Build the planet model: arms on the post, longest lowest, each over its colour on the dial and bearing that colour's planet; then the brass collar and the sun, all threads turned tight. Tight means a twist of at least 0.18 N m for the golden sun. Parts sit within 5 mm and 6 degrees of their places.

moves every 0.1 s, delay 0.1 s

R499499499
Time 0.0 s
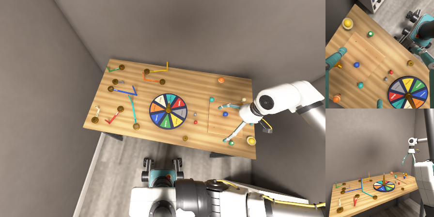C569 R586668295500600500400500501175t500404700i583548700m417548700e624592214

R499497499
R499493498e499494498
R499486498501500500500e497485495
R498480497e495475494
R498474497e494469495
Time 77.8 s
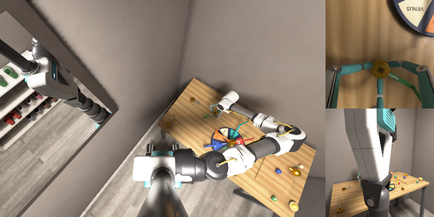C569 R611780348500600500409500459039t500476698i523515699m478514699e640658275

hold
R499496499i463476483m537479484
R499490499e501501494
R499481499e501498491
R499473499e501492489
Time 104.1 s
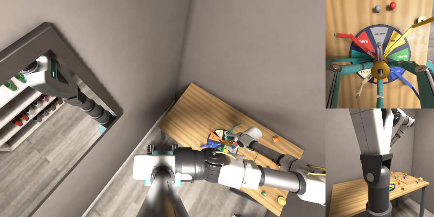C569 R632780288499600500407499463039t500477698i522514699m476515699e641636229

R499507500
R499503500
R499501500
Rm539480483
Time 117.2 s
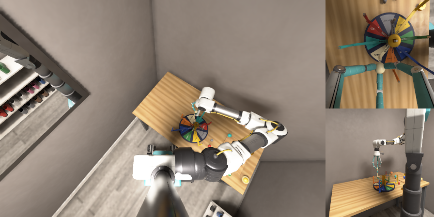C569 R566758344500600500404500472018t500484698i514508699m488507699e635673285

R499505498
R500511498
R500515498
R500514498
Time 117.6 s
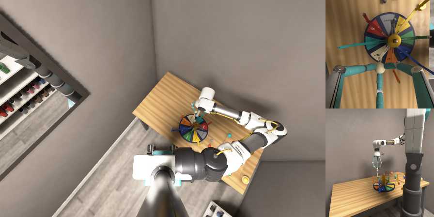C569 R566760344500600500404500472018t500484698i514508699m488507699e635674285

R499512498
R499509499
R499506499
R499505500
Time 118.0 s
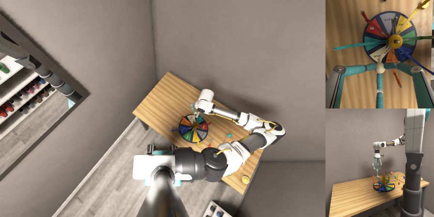C569 R566764344500600500404500472018t500484698i514508699m488507699e634675285

R498505503496500499500
R497506506493500499500
R497507507493500499500
R498508505495500499500
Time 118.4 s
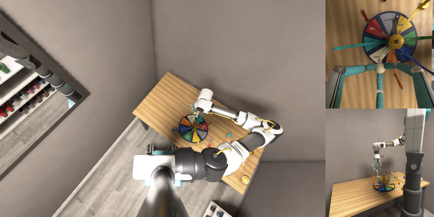C569 R566766345500600497404499472018t500484698i514508699m488507699e633676288

R499508502
R499508500
R499506499
hold
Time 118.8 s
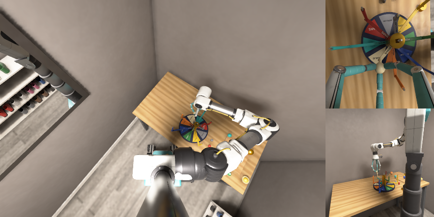C569 R566769346501600492404499472018t500484698i515508699m488507699e631678291

hold
R500498494505500500500
R501494490508500501500t500511497i482490493m517492494
R501492490508500501500t500504499i494497498m506497498
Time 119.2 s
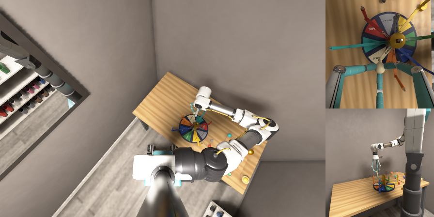C569 R566769345501600494404499471018t500484698i514508699m488507699e633678288

R500492493t500499500i501500500m500501500
R499493496t500499500i501501500m499501500
R499493499t500498500i501501500m499501500
R505486499t500498500i501501500m498501500
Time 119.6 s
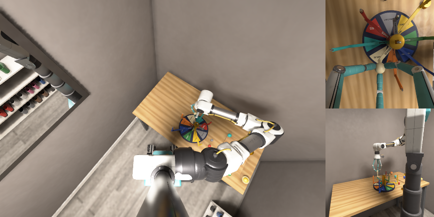C569 R566767344500600500404500472022t500482699i517510699m486508699e634676285

R514480497t500498500
R535483495500501500500t500492500i506503500m491505500
R555491493500502500500t500486501i511506500m487507500
R570501492t500487501i511506500m487507500
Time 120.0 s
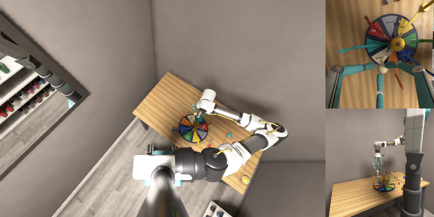C569 R574762343500600500404500472034t500476699i520512699m480511699e638671278

R576508491500503500500
R578512490500503500500i503502500
R578513491501504500500m499501500
R578514491500504500500
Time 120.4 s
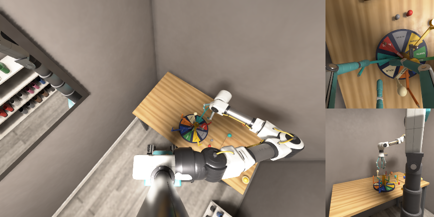C569 R598765341500600499403499475056t500466700i529517700m470517700e643663264

R577515491500504499500
R577516491500504499500
R577516491501504499500
R577517490501504499500
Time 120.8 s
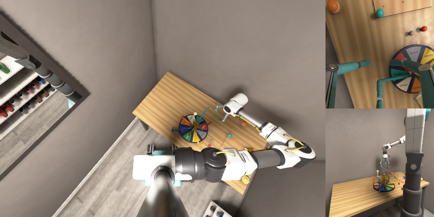C569 R621770339499600499402499479056t500466700i530517700m470517700e644659258

R577517490501504499500
R576517491500504499500
R576518491500504499500
R576519491500504499500
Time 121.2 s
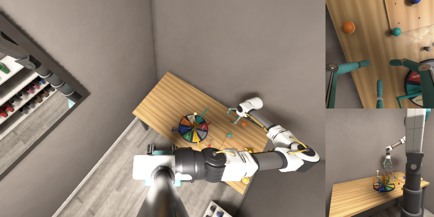C569 R650777336499600500401499484056t500466700i530517700m470517700e644658255

R575520491
R573522491500502499500e495519525
R568524492501502499500
R551526494
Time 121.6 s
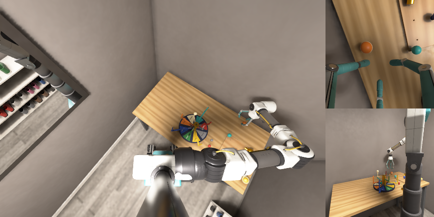C569 R672784333499600499401499487056t500466700i530517700m470517700e643662259

R531525495
R514518497
hold
hold
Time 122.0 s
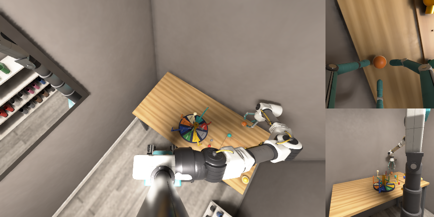C569 R685793332499600500401499488056t500466700i530517700m470517700e640668266

hold
hold
hold
hold
R497511499
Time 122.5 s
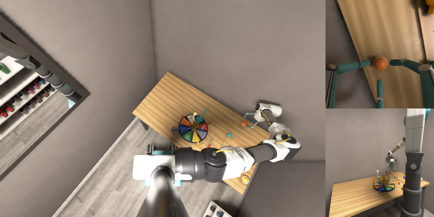C569 R686794332500600500401500488056t500466700i530517700m470517700e640669267

R496524500
R495533500
R497531499
R498521498
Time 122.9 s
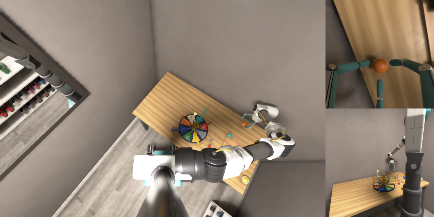C569 R685803332500600500401500488056t500466700i530517700m470517700e638675271

R498510498t500503500i498498500m502499500
Rt500505500i496497500m504497500
Rt500505500i496497500m504497500
Rt500505500i495498500m504497500
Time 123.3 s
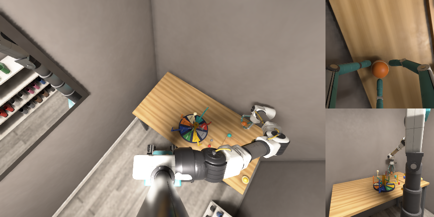C569 R685806332500600500401500488047t500470700i526515700m473515700e637677273

Rt500505500i495498500m505498500
Rt500505500i496498500m505498500
Rt500505500i496497500m505498500
Rt500501500i499499500m501499500
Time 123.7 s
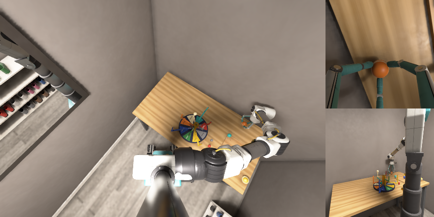C569 R685806332500600500401500488038t500476700i522513700m478513700e637677273

Rt500507498i491495497m509494497
Rt500513496i482490494m517489494
R498496499t500518494i476487491m523487491
R496487499
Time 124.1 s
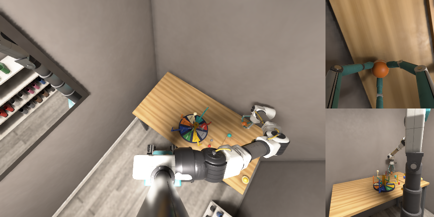C569 R685806332500600500401500488034t500478699i520512699m479512699e637677273

R491475500i478487492m523488492
R474464501i478486492
R455457503
R438456504
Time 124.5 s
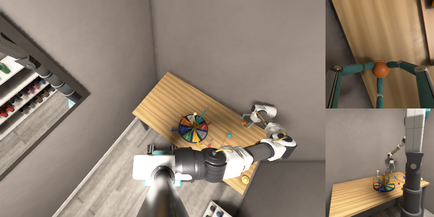C569 R679797332500600500401500488034t500478698i520512699m479512699e640669266

R428457505
R423460506
R421463506
R421465506
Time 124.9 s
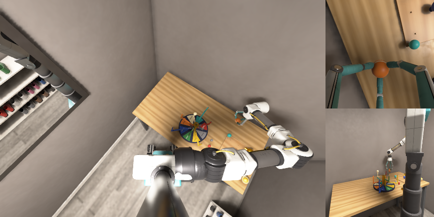C569 R655784335501600500401501488034t500478698i521512699m479512699e643660257

R420466507
R420467507
R420468507
R420468506
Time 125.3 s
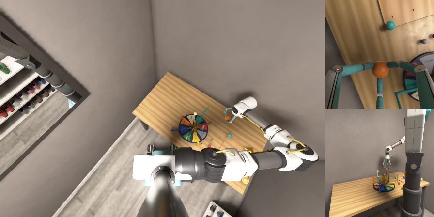C569 R629773338501600501401501488034t500478698i521512699m479512699e643658256

R420469506
R419469507e497509522
R420470507
R419470507
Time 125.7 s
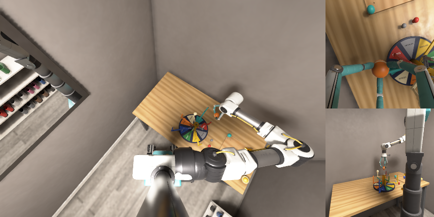C569 R603763340500600501401501488034t500478698i521512699m479512699e643661263

R419471506
R419472506
R418474507
R418477507e477519555
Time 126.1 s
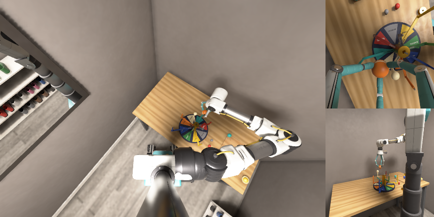C569 R580755343500600501401500488034t500478698i521512699m479512699e640666273

R417481507e471519559
R417488507e465519561
R421497506
R439510504
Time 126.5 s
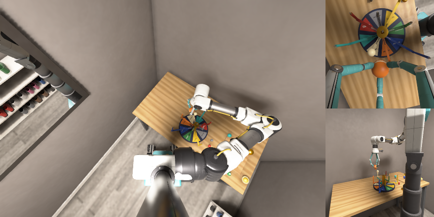C569 R553750345500600500401500488034t500478698i521512699m479512699e631673293

R461519502
R481518499500500501500
R492510499t500515496i477487491m523489492
hold
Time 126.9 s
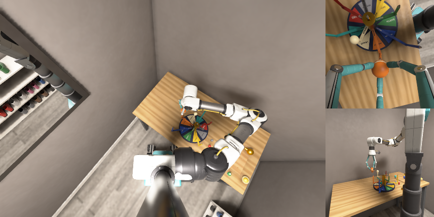C569 R541755346500600500401500488034t500478698i521512699m479512699e622680304

hold
hold
hold
R502505496
R505511493
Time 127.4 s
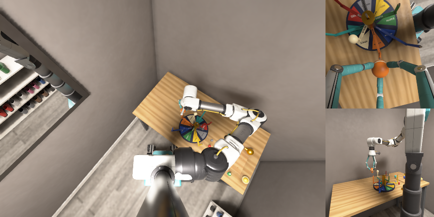C569 R540756346500600500401500488034t500478699i521513699m479513699e622681304

R505515493
R503515495
R500512497
R499509498
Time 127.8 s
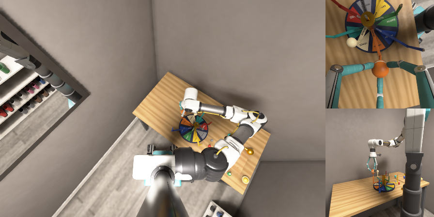C569 R542761344500600500401500488034t500478699i521513699m479513699e623682302

R498506499
R498506499500500499500
R496506501499500498500
R493508504497500496500
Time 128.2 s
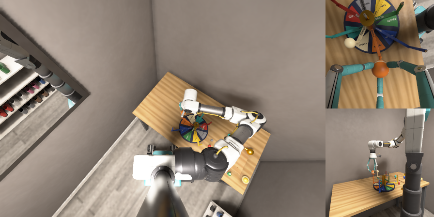C569 R542763345500600500401500488034t500478699i521513699m479513699e622684302

R493509504497500496500
R494509503497500496500
R496509501
R497509500
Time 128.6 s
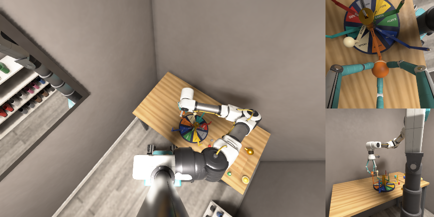C569 R540766346504600496401504488034t500478699i521513699m479513699e618686306

R499507499
hold
hold
R503497495502500503500
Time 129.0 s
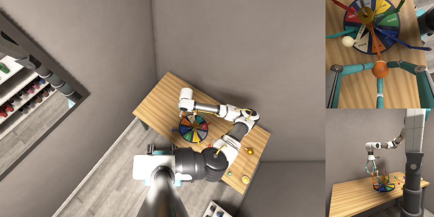C569 R540767346505600496401504488034t500478699i521513699m479513699e617686307

R507492493504500505500t500511497i482491494m517491494
R507490493t500504499i494497498m506497498
R505491494t500499500i501500500m499500500
R501493497501500501500t500498500i501500500m499500500
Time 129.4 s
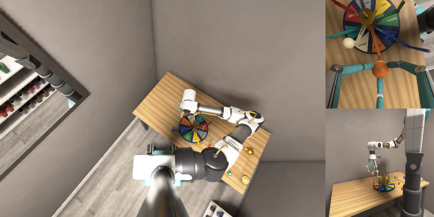C569 R542765345500600500401500488036t500477699i522514699m478514699e622685302

R500492499t500498500i501500500m499501500
R502483498t500498500i502501500m499501500
R508474496t500494500i505503500m496503500
R526473489t500492500i506503500m494503500
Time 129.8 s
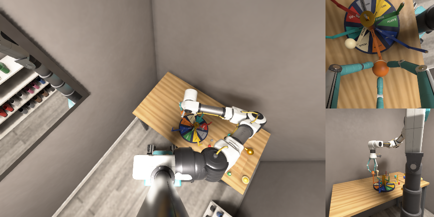C569 R543762344500600500401500488041t500475699i523514699m477514699e623684301

R547479481t500493500i505502500
R563490475m497501500
R570500472
R572508472t500499500
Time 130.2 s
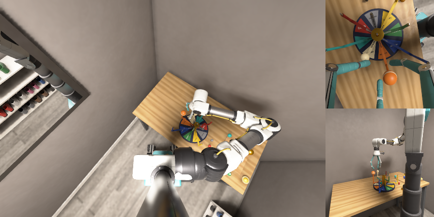C569 R561756338500600500401500488054t500467699i529517699m471517699e635674285

R571512472t500499500
R571514472t500499501
R571516472t500500501
R571517472
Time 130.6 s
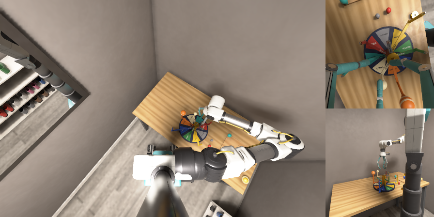C569 R584761329500600500401500488055t500465700i529517699m471517699e643663263

R571518473
R570519473
R570520473
R570521473e500477466
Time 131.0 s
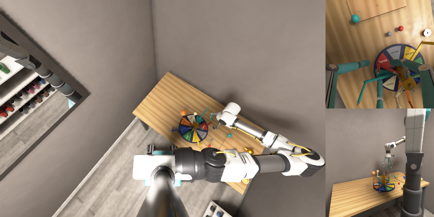C569 R605767321500600500401500488055t500466700i529517699m471517699e644654251

R570522473
R569525473
R567528474
R563534475
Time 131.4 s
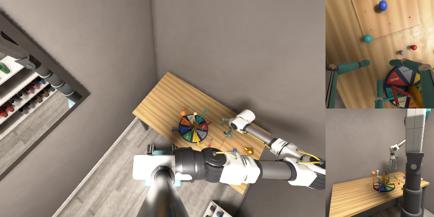C569 R631777312499600500401499488055t500466700i529517699m471517699e644647240

R556538478
R539538484
R522534491
R508522496
